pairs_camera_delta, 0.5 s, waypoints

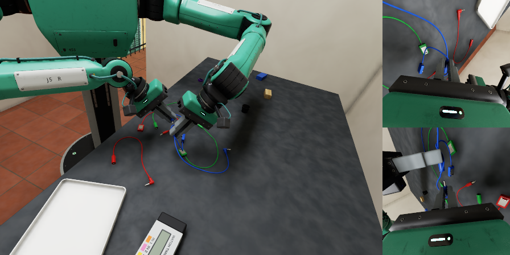R -65 -33 645, 61 53 59, -77 55 32, 8. L -44 15 591, -67 62 41, -73 -43 -53, 10. Camera 468, 13 -77 -63

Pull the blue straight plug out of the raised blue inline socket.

R: position x=-53 y=+11 z=-34 rotation rx=+0.5 ry=+0.6 rz=+12.7 grip=-8 | L: position x=-3 y=+10 z=+4 rotation rx=+2.0 ry=+6.6 rz=-9.3 grip=-9
